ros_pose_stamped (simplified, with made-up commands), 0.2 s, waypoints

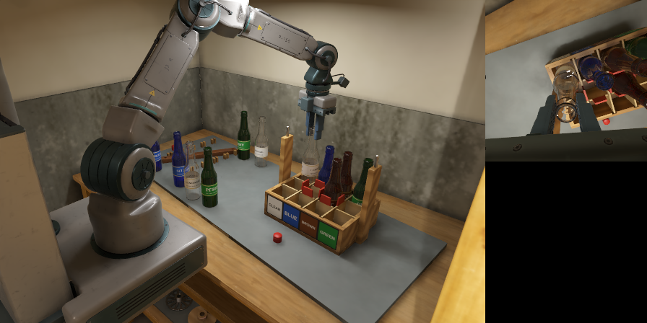R 621 -112 1094, 1 0 -100, -33 -94 0, 27. Base. Camera -243 -594 1477, 67 59 -44, 66 -75 0
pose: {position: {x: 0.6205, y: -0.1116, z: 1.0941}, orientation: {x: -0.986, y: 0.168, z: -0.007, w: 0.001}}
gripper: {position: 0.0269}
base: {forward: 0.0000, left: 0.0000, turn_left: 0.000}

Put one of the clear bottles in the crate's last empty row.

pose: {position: {x: 0.6207, y: -0.1105, z: 1.0650}, orientation: {x: -0.986, y: 0.167, z: -0.007, w: 0.001}}
gripper: {position: 0.0170}
